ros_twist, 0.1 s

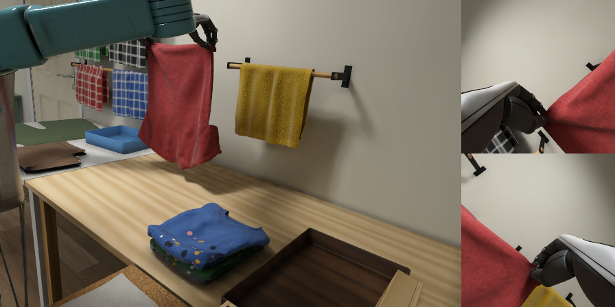R 681 -159 498, 67 0 -74, 74 0 67, 0, tips 16 43 123, 20 58 125, 4 56 124. L 681 148 497, 67 0 -74, -74 0 -67, 0, tips 17 -42 123, 22 -56 125, 4 -57 125. Base. Camera -112 -892 462, 76 58 -28, 62 -78 8

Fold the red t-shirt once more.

right_twist: {linear: {x: 0.155, y: -0.002, z: -0.030}, angular: {x: 0.06, y: -0.16, z: 0.00}}
right_gripper: {position: 0.000}
right_thumb: {thumb_x: 0.000, thumb_y: 0.000, thumb_z: 0.000}
right_index: {index_x: 0.000, index_y: 0.000, index_z: 0.000}
right_middle: {middle_x: 0.000, middle_y: 0.000, middle_z: 0.000}
left_twist: {linear: {x: 0.151, y: 0.004, z: -0.030}, angular: {x: -0.05, y: -0.11, z: 0.00}}
left_gripper: {position: 0.000}
left_thumb: {thumb_x: 0.000, thumb_y: 0.000, thumb_z: 0.000}
left_index: {index_x: 0.000, index_y: 0.000, index_z: 0.000}
left_middle: {middle_x: 0.000, middle_y: 0.000, middle_z: 0.000}
cmd_vel: {linear: {x: 0.000, y: 0.000}, angular: {z: 0.00}}
